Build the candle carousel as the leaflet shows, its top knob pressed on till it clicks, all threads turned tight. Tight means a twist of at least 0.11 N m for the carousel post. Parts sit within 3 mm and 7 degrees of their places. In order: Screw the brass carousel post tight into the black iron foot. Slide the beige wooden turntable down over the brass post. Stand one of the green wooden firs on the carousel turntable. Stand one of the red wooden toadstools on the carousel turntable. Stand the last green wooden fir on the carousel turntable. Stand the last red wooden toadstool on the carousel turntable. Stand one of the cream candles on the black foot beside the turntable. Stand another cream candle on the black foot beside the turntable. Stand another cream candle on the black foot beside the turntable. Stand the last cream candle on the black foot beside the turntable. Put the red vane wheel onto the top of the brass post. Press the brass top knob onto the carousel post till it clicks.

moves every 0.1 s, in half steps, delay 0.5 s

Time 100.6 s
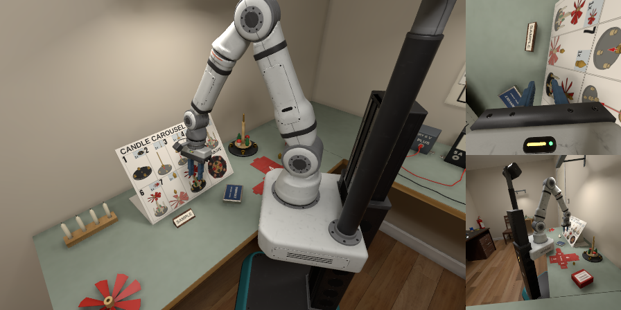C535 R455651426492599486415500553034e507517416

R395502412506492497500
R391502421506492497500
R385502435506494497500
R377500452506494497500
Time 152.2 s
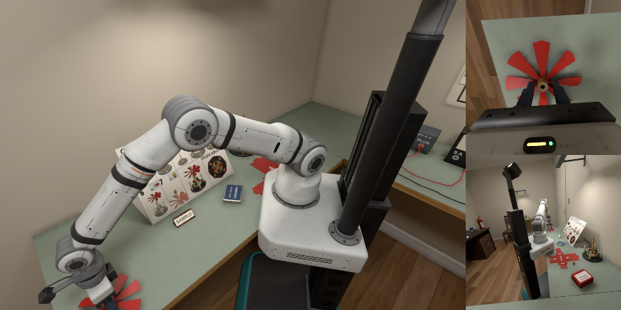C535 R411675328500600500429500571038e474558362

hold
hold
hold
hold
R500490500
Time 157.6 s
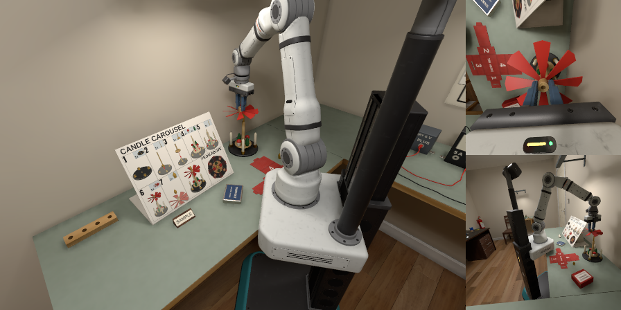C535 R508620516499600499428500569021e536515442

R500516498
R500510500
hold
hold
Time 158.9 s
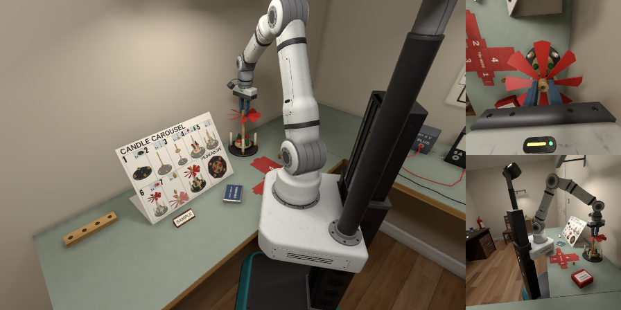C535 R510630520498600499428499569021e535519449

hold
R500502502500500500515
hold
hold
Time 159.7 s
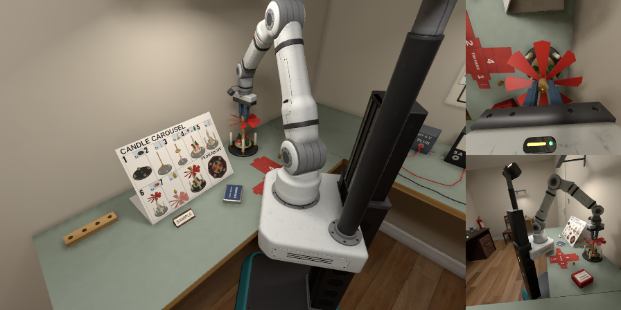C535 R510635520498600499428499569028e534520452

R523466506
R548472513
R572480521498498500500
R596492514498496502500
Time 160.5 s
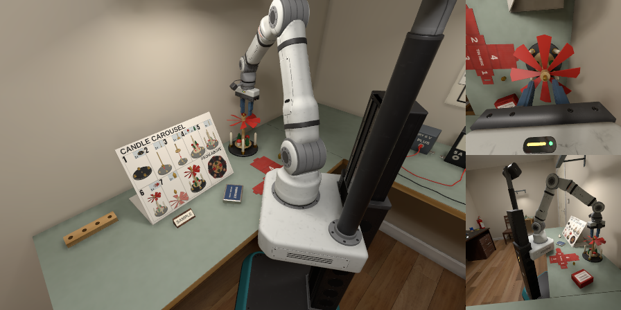C535 R517628522498600499428499569036e539518449

R569576445494490503500
R552594438492490505500
R538602436492490505500
R526600439492490505500
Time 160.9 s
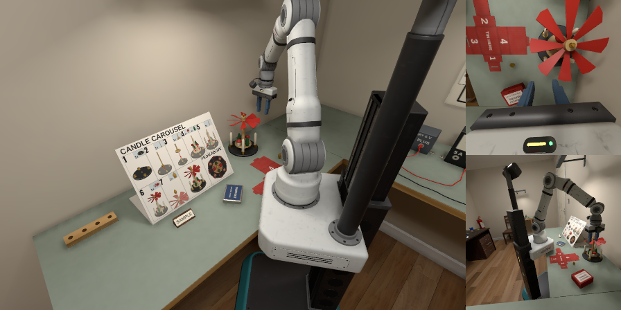C535 R539630521496600496425499567036e547517449

R519590446492490503500
R512574457494492503500
R507552469496494502500
R502528482
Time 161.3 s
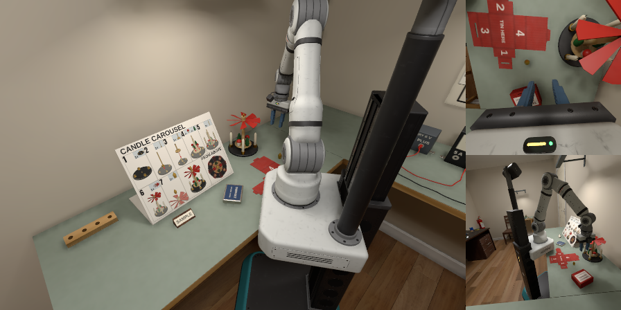C535 R552647510493599492421499562036e553520454

R501510492
hold
hold
hold
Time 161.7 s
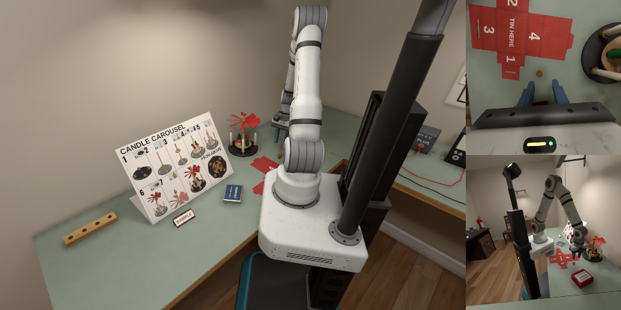C535 R555664499491599487417500556036e556526463

hold
R498514500
R498528498
R498542496
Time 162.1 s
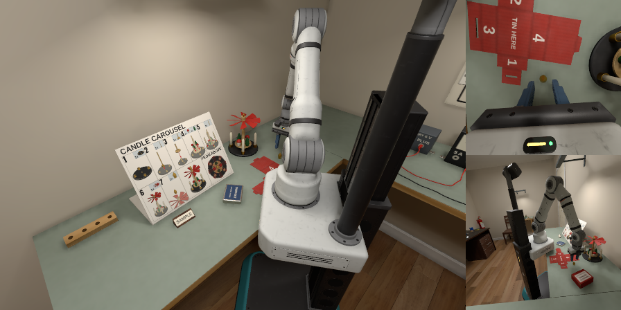C535 R556666498490599486417500556036e556526464

R498546496
R498542496
R498532498
R500516500
hold
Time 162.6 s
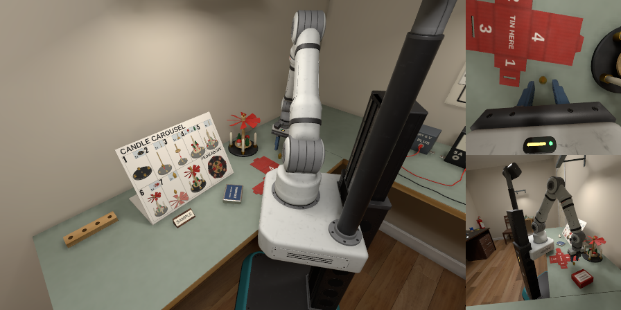C535 R555671498490599486417500556036e556529467

hold
hold
R500500500500500500464
hold
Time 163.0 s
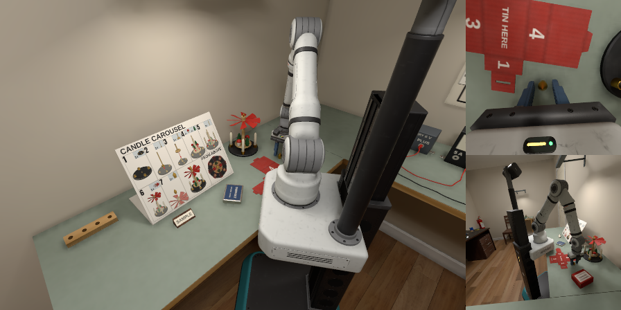C535 R555678497490599486417500556036e557534472

hold
hold
hold
hold
R500490500
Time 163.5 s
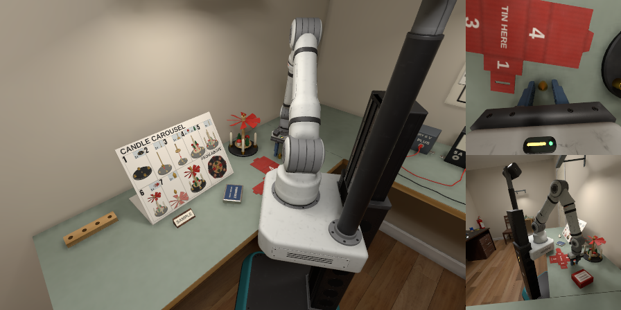C535 R555678497490599486417500556025e557534472

R498474500
R492448503
R481422506
R469400509
R459388512
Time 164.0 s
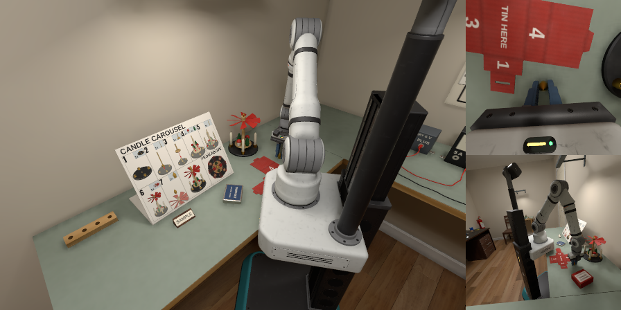C535 R555678497490599486417500556018e557533472

R453382515
R449380517498500500500
R442384522
R433392529
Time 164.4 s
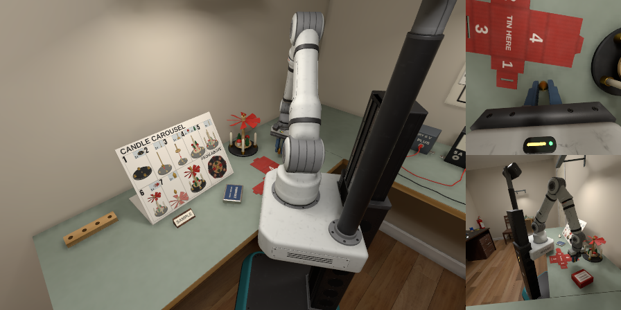C535 R552666498491599486417500556018e554525461

R419410538
R406428548
R401452552
R405476554
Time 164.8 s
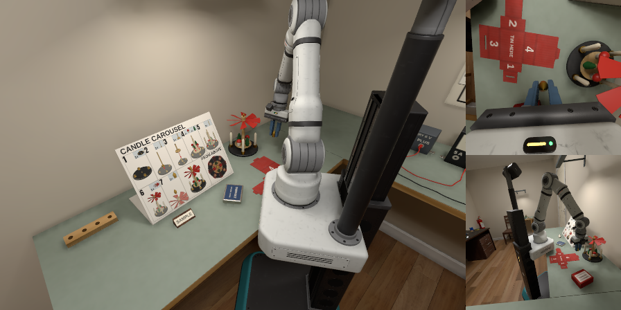C535 R543642501491599486417500556018e548515445

R422492544
R445500532
R470502517
R489500507
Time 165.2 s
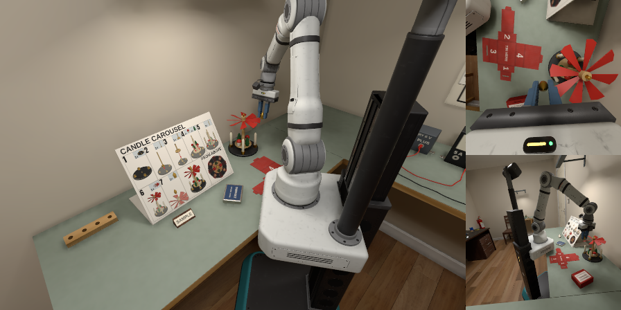C535 R526624510491599486417501556018e543515443

R498500502
hold
hold
R496512504
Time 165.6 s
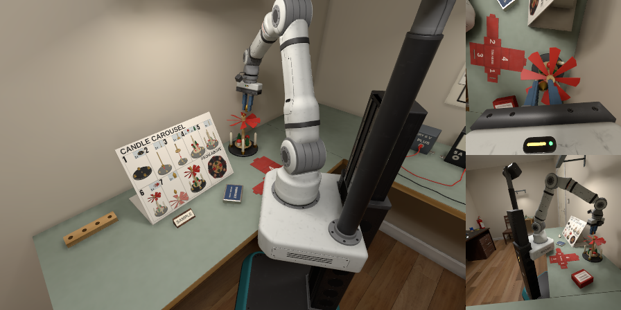C535 R512623518491599486417501556018e537518449

R493522509
R493526509
R496522504
R500518500
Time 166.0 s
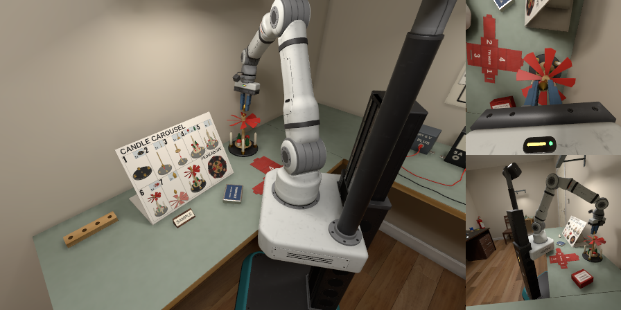C535 R511623518491599486417500556018e537518450

R502516498
R500512500
hold
hold
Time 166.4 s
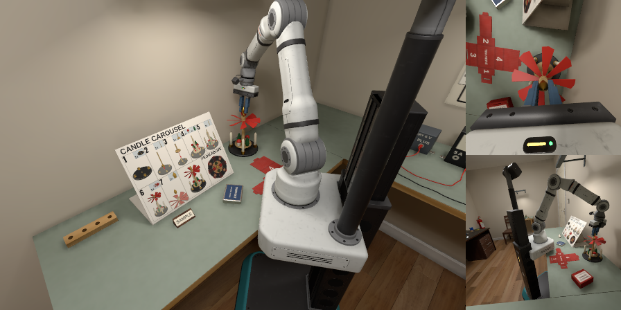C535 R510627520491599486417500556018e536520453

R500512500
R500520498
R498526498
R498530498
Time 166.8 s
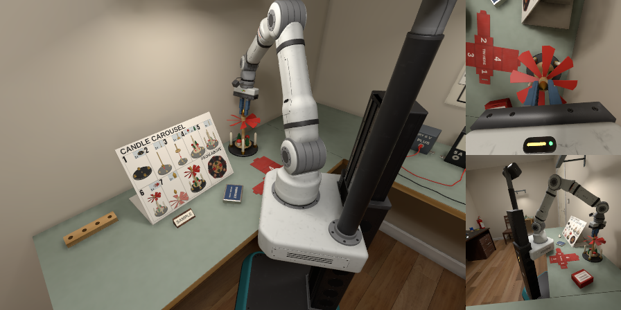C535 R510629520491599486417500556018e536521454

R498530498
hold
hold
hold
R500510498
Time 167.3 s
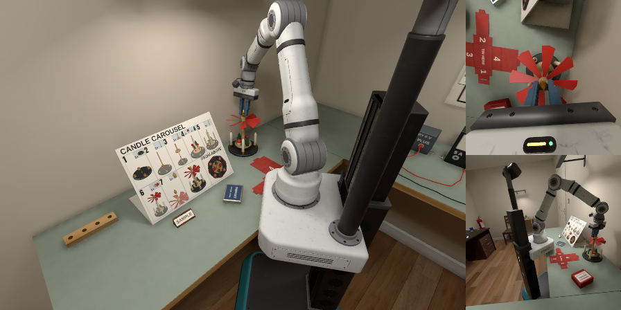C535 R510630520490599486417500556019e536521454

R500504500
R500500500
R500494500
hold
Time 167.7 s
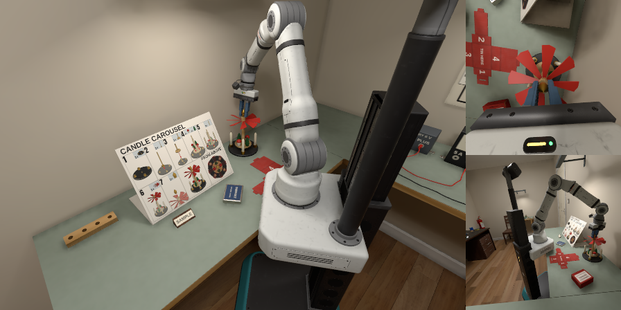C535 R510631520490599486417500556018e536521455

hold
R500494500500500500526
hold
hold
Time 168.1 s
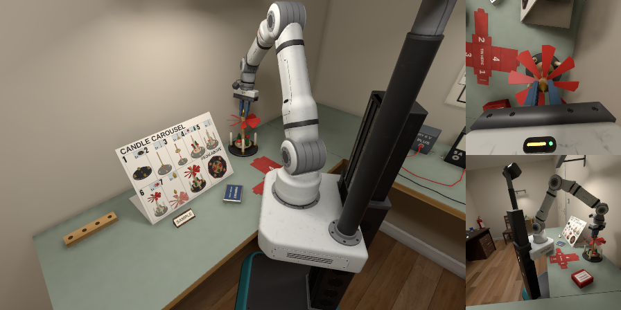C535 R510631520490599486417500556018e536521454

hold
hold
hold
R500498500
R502482502
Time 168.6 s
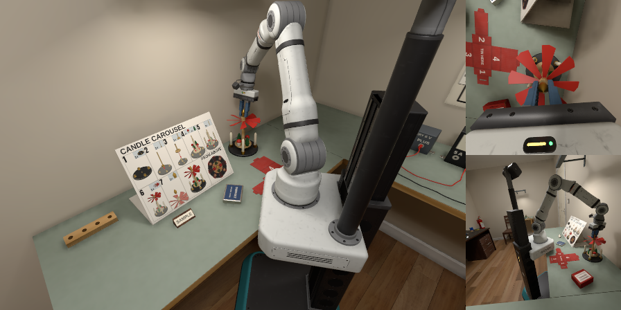C535 R510631520490599486417500556027e536521454

R504466504
R509450493
R516444476
R525442447
